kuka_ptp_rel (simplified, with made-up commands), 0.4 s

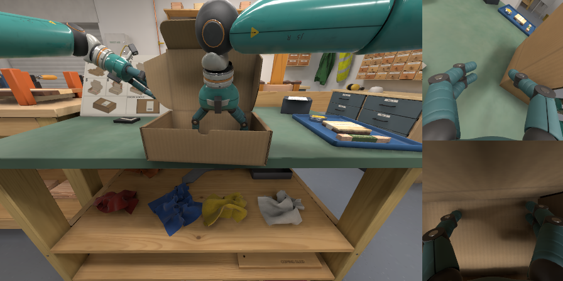R joints 92 34 -69 91 -124 88 -9, 568 -23 870, 40 -5 -92, -8 -100 2, 114, tips 0 -65 146, 12 65 146, -12 68 145. L joints 83 45 -32 42 -68 83 -142, 673 170 975, 12 -82 -55, -88 -35 33, 55, tips 0 37 146, 12 -36 146, -12 -36 146. Torso joints 440. Base. Head 0 24. Camera 194 0 1013, 91 0 -40, 0 -100 0

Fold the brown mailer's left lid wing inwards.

R: PTP_REL {A1 -0.03, A2 0.04, A3 -0.01, A4 0.11, A5 -0.04, A6 0.02, A7 0.07}
R: GRIP(112.0)
R: SET_middle({middle_x 0.0, middle_y -3.1, middle_z 1.0})
L: PTP_REL {A1 0.45, A2 -0.03, A3 -0.02, A4 -0.60, A5 0.01, A6 0.32, A7 -0.16}
L: GRIP(55.8)
